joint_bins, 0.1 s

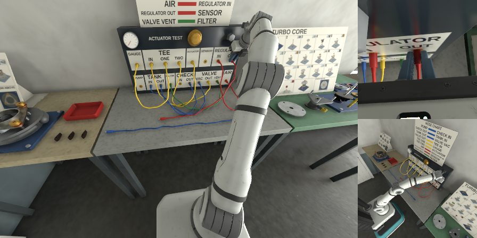R joints 28 34 47 17 68 -31, 729 -291 1040, 58 0 -81, 1 -100 1, 12. Torso joints 243. Base. Camera 6 138 1278, 72 -10 -69, -14 -99 0

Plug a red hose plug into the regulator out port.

128 127 129 128 127 128 54 128 128 128 128
